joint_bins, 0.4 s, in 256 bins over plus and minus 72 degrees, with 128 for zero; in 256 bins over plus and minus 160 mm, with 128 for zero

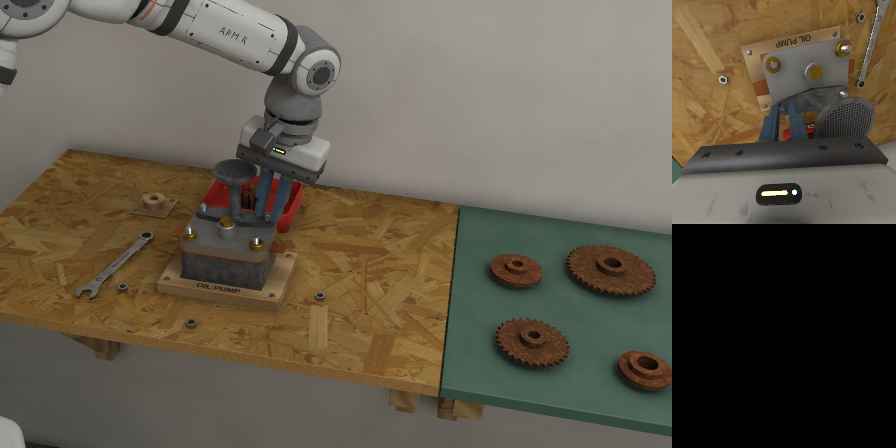R joints 32 26 93 9 68 140, 520 -251 104, -4 19 -98, -6 98 19, 13. Torso joints 358. Camera -359 -632 685, 81 26 -53, 34 -94 6

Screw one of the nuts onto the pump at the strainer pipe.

128 128 128 128 128 152 64 128
